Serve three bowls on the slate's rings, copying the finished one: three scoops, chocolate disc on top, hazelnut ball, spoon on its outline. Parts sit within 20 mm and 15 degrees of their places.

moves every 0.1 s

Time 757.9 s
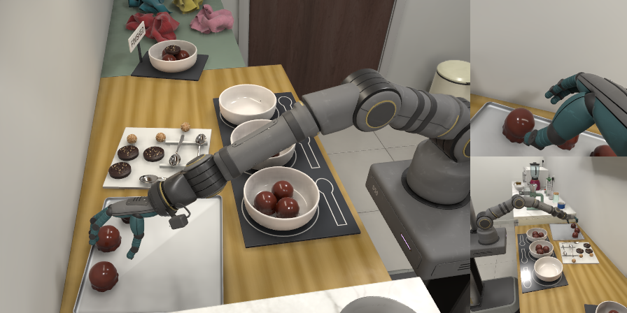C540 R441657374461584462408468524059t513504605i518575606m504575606e555601408

R496500498
hold
hold
hold
R496507496
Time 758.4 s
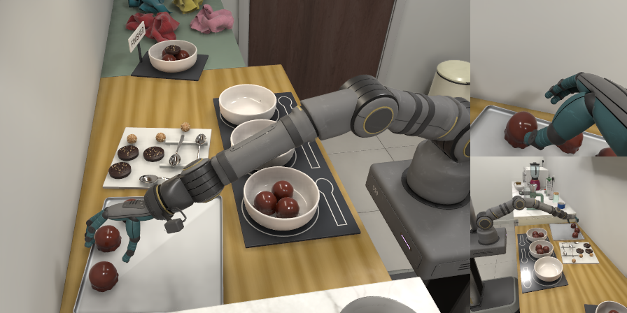C540 R440657374460584463409468525059t513504605i518575606m504575606e554603407

R493515491500500501500
R490523488
R490526487
R492524491
R495520496
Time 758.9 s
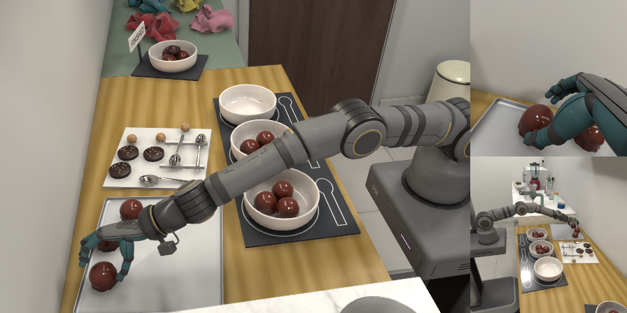C540 R436666369459583463409467525059t513504605i518575606m504575606e551614406

R498512499
hold
hold
Rt500502500i500499500m500497500
R500500501t500504500i500497500m500495500
hold
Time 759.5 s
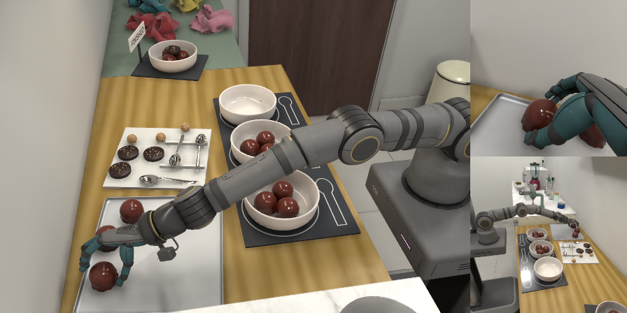C540 R436668369459583463409467525056t513505605i518574606m504573606e551617405

Rt500504500i500497500m500495500
Rt500504500i500497500m500495500
Rt500504500i500497500m500494500
Rt500504500i500496500m500494500
Rt500499500m500499500
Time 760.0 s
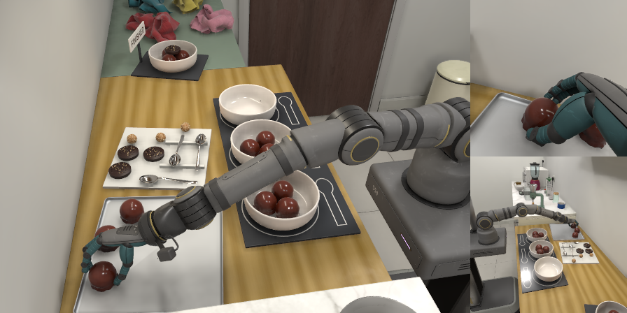C540 R436669369459583463409467525045t513509605i518569606m504566606e551617405

Ri500496500
Ri500495500
Ri500495500
Ri500499500m500498500
Rt500505500i500498499m500497499
Rt500509499i500496499m500496499
Rt500508499m500497499
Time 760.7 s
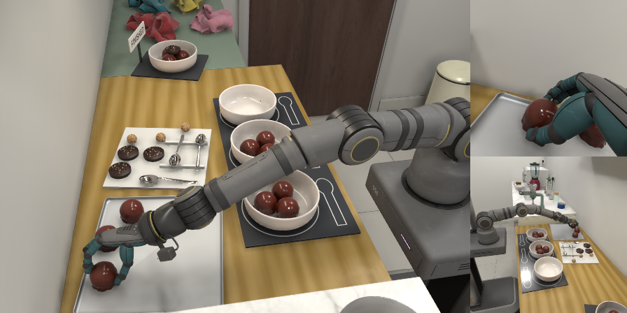C540 R436669369459583463409467525042t513510604i518565605m504565605e551617405

Rt500508499m500497499
Ri500495499
hold
Ri500496500
hold
hold
